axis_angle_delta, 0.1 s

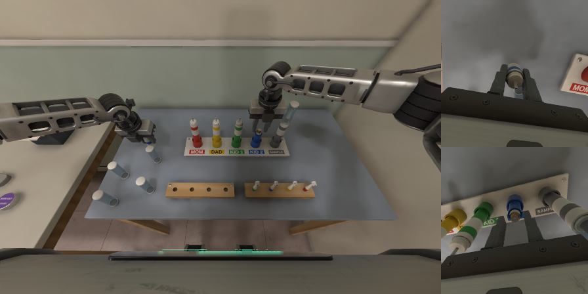R 503 -153 114, 1 0 -100, -1 -100 0, 34. L 482 292 66, 22 0 -97, -1 -100 0, 27. Base. Head 0 54. Camera 112 0 536, 58 0 -81, 0 -100 0

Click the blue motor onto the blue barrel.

right position: -0.5 0.0 1.2
left position: -0.6 -4.8 1.5; rotation: 0.07 -0.70 -0.71 1.0; gripper: 1.8
base: 0.0 0.0 0.0
